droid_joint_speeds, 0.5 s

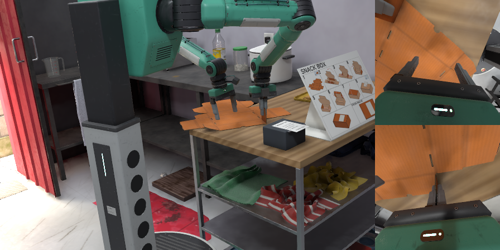R joints 83 42 -124 97 82 -58 12, 522 -275 42, -9 -5 -99, 72 -69 -3, 2. L joints 75 -1 -114 92 68 -60 -3, 424 -142 55, 4 -14 -99, -96 26 -8, 96. Torso joints 765. Base. Camera -1125 -1146 629, 74 59 -32, 59 -80 -10

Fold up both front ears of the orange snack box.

[0.01, -0.08, 0.01, -0.14, 0.02, -0.03, -0.64, 1.00, -0.10, -0.08, 0.01, 0.18, -0.45, 0.11, 0.42, 0.13, -0.001, 0.000, 0.000, 0.000]
